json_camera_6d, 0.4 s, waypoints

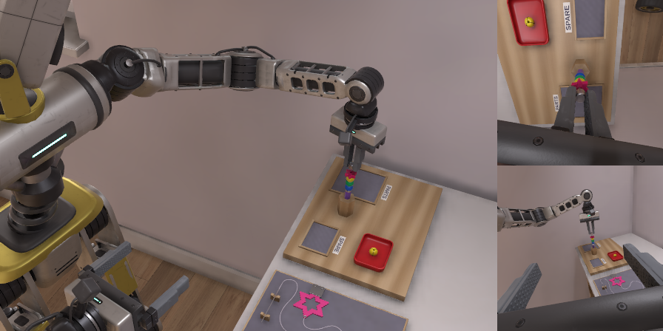R -148 156 951, 60 -48 64, 80 37 -47, 110. L 231 -6 1384, 0 73 68, -75 -45 48, 13. Base. Camera 1118, 0 -73 -68
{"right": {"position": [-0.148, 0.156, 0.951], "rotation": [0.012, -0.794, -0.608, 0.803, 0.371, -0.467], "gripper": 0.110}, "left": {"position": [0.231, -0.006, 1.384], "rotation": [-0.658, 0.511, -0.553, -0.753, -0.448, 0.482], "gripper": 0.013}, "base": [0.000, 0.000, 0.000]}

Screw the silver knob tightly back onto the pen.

{"right": {"position": [-0.148, 0.155, 0.951], "rotation": [0.012, -0.793, -0.609, 0.803, 0.371, -0.467], "gripper": 0.110}, "left": {"position": [0.231, 0.003, 1.392], "rotation": [-0.652, 0.515, -0.557, -0.758, -0.444, 0.478], "gripper": 0.009}, "base": [0.000, 0.000, 0.000]}
